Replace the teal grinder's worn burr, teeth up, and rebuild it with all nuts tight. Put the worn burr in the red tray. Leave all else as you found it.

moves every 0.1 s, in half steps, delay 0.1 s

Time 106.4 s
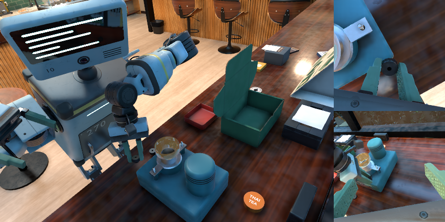C537 R418585343589543486481507402110e319615327 L459637370502596473401499489026e507575444

L473578563515494505500
L483574555522496503500
L492570548529496502500
L500560535527496502500
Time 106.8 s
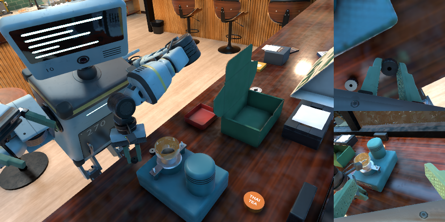C537 R418585343589543486481507402110e319615327 L454653383500599488401499485026e508580441

L504550526520498502500
L507538519515500500500
L507528512508500500500
L505516506
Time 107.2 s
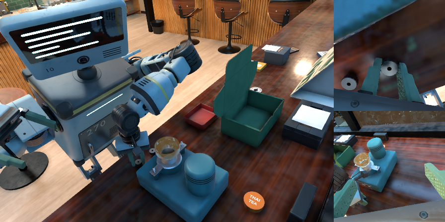C537 R418585342589543486481507402110e319615327 L456662387500600500401500484026e509585439

hold
hold
hold
L500500500
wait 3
L500500500500500500540
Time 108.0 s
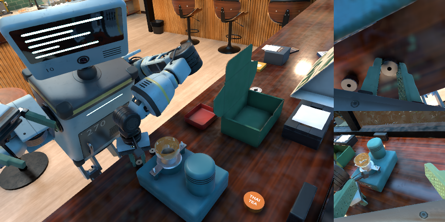C537 R418585343589543486481507402110e319615327 L456662387500600500401500483026e509585439

L500502500500500500540
L500504500500500500540
L500502500500500500540
L500500500500500500539
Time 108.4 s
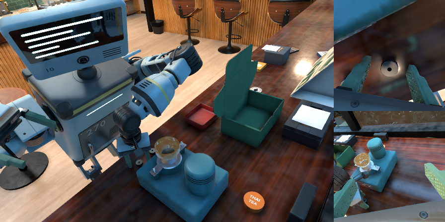C537 R418585342589543486481507402110e319615327 L456662387500600500401500483073e509585439

hold
hold
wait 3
L500494500
L500478500498498499500
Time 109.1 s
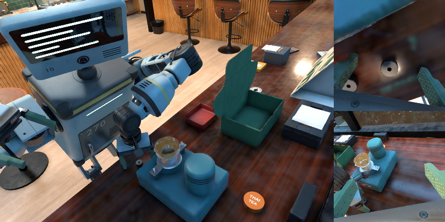C537 R418585342589543486481507402110e319615327 L456662387500600500401500483098e509585439

L501460498492498498500
L502446494482500499500
L505440491471498498500
L505440491467498498500
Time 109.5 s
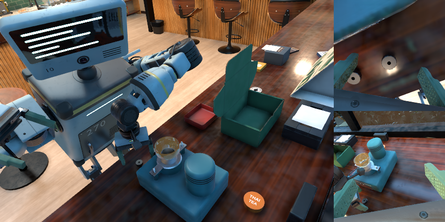C537 R418585342589543486481507402110e319615327 L456653386501600490402499483098e510579445

L505440489465498498500
L510432488465496498500
L515422486471496500500e507464552
L523414486482496499500
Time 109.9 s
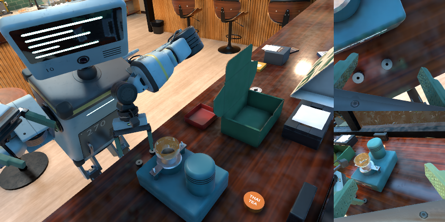C537 R418585342589543486481507402110e319616327 L458639384503594465402496481098e513571456

L532408485490494499500
L543412482496494499500
L550420480501494496500
L558432476504494495500
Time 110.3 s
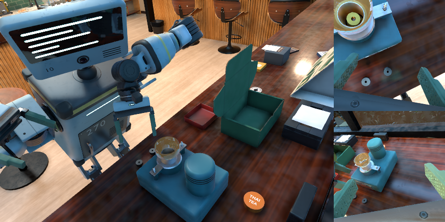C537 R418585343589543486481507402110e319616327 L466619380505591459403495477098e512567462

L560446474504494495500
L560464474501494496500
L558480476499496496500e500500500
L550500480
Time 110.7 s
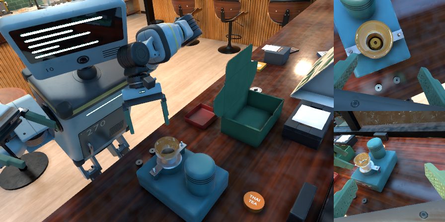C537 R418585342589543486481507402110e319615327 L479609374510592461404499473098e512567462

L536512484497498497500
L522520490
L509518497
L502510499
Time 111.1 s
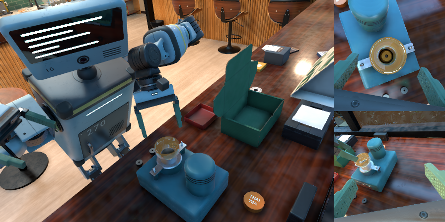C537 R418585342589543486481507402110e319615327 L485612371512591460404500472098e514569462

hold
hold
L503512490
L506526479
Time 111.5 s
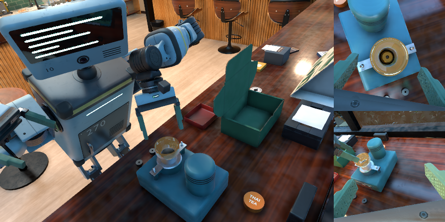C537 R418585343589543485481507402110e319615327 L486612371512591460404500472098e514570462

L506538475
L504542478
L503542489
L501536496
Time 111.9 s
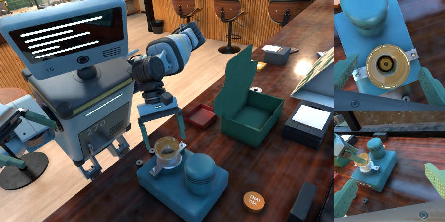C537 R418585342589543486481507402110e319615327 L487621366512591460404500472098e515574458

L500528500
L500520500
L500510500
L500504500
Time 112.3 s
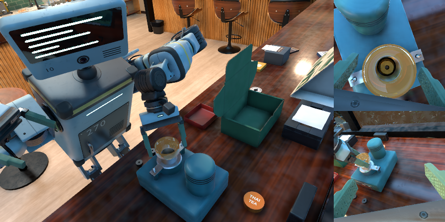C537 R418585342589543485481507402110e319615327 L487626366512591460404500472098e516575457

hold
hold
L500500500498500499466
hold
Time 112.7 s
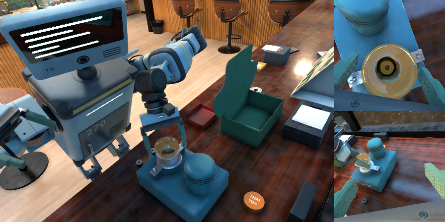C537 R418585342589543486481507402110e319615327 L487627366512591459404500472095e516575457

hold
hold
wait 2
L500496500
L500478500
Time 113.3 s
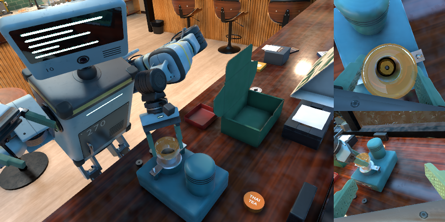C537 R418585342589543486481507402110e319615327 L487627366512590459404500472074e516575457

L500454500e489478507
L501430504500502500500e486470512
L502416515500504500500e490472520
L511422541500510500500e506482542
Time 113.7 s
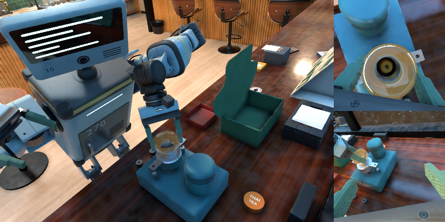C537 R418585342589543486481507402110e319615327 L487616367512591459404500473074e514570460

L523442568502516501500e521492567
L532474587502520501500e535510584
L532504593500522500500e541526592
L531530591500522500500e541540592
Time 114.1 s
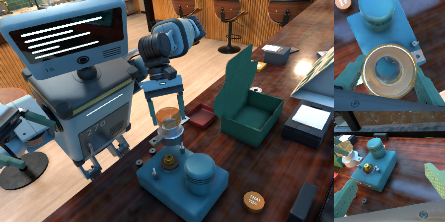C537 R418585342589543486481507402110e320616327 L492606382506591459401500485074e521572477

L529546584502524501500e536548588
L525562577502524501500
L521574567500524500500
L517580555500524500500
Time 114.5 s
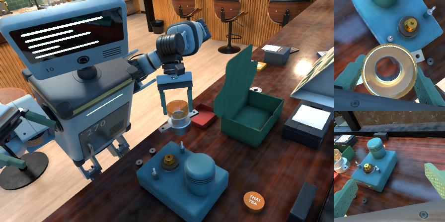C537 R418585342589543486481507402110e319616327 L498617400499591459400500503074e528584495

L514582542500520500500
L508578530500516500500
L504570520500514500500e506538527
L503560511500510500500e504526516
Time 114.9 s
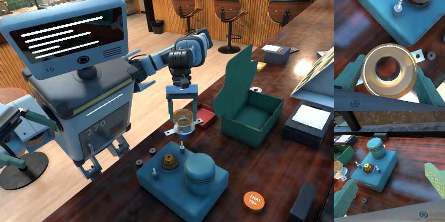C537 R418585343589543486481507402110e319615327 L501635408493591459402500518074e530595504

L502550507500508500500e503522509
L501538504e502514507
L499526502499504502500
L500512500
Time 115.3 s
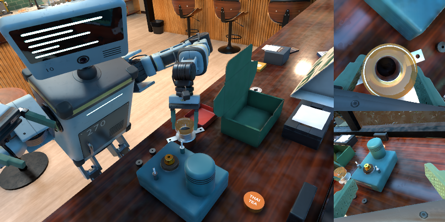C537 R418585342589543486481507402110e319615327 L501645409490591459403500523074e531599505

L500502500500500500500
hold
hold
hold
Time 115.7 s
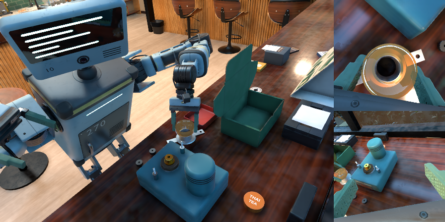C537 R418585342589543485481507402110e319615327 L501646409490591459403500523074e531599505

L500504500
L500508500
L500498500
hold
hold
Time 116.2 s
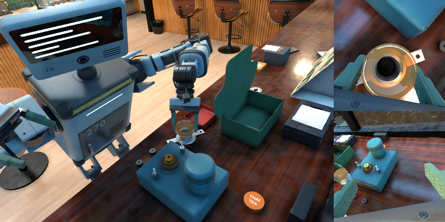C537 R418585342589543486481507402110e319616327 L501646409490591459403500523074e531599505

hold
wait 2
L500500500500500500518
hold
hold
